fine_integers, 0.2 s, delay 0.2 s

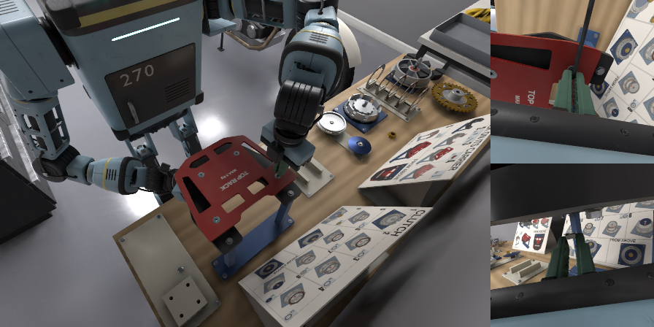R 415 -22 144, 78 57 27, 57 -82 6, 11. L 520 85 254, 1 0 -100, 100 4 1, 4. Base. Camera 717 -216 771, -42 39 -82, 63 77 5
41477,-2213,14391,-15679,-5712,-21145,1120,52000,8505,25430,21760,22551,61,446,0,0,0

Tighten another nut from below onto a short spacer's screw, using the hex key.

45810,4571,14922,-15456,-3940,-21891,0,52043,8552,25277,21062,23222,57,0,-4,-9,-1
